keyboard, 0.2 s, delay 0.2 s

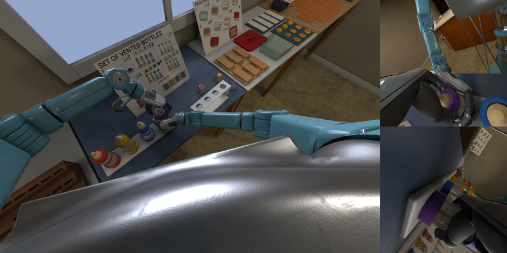R -168 584 332, -68 27 68, -70 0 -71, 11, tips 15 29 121, 20 59 121, 4 50 122. L -137 516 307, 0 100 0, -100 0 -3, 47, tips 17 -10 125, 21 -72 125, 4 -72 125. Base. Camera 647, 0 91 42, 100 0 0

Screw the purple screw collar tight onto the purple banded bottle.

R> x11 index 0 1 1 L> r1 e23 x15
